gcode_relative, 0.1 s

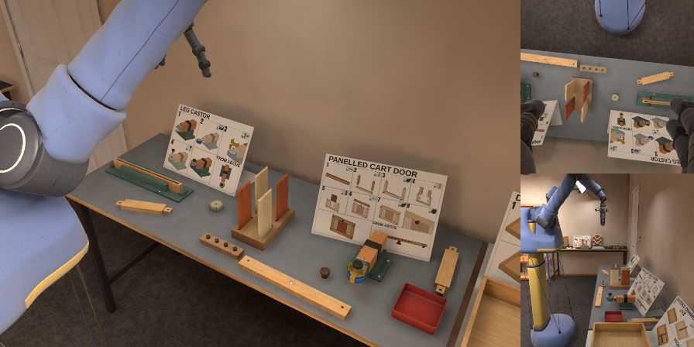R 643 -87 664, -1 -1 -100, -1 100 -1, 152, tips 0 -90 177, 15 88 178, -15 88 178. Base. Camera -302 -940 1101, 71 44 -54, 52 -85 -2

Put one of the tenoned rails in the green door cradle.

G91 G1 X-0.5 Y0.3 Z0.4 A0.0 B0.0 C0.0 S134.0
M100 (thumb) 0.0 1.3 -0.3
M100 (index) 0.0 -2.3 -0.3
M100 (middle) 0.0 -2.3 -0.3
